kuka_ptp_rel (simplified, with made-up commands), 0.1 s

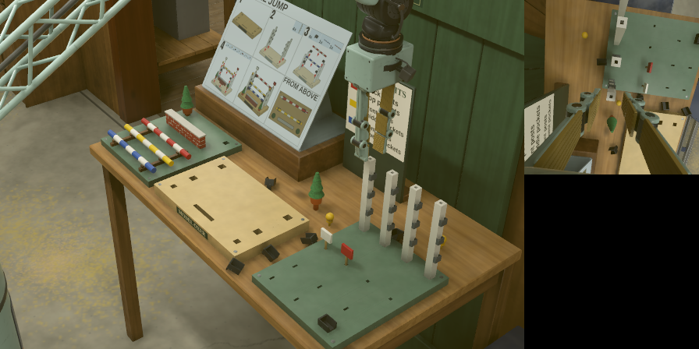R joints 7 51 78 0 51 -97, 949 -121 1036, -1 0 -100, -100 0 1, 42. Torso joints 237. Camera -106 -1128 1938, 50 66 -56, 80 -60 -1

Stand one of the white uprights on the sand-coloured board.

PTP_REL {A1 0.02, A2 0.27, A3 0.04, A4 0.00, A5 -0.29, A6 -0.02}
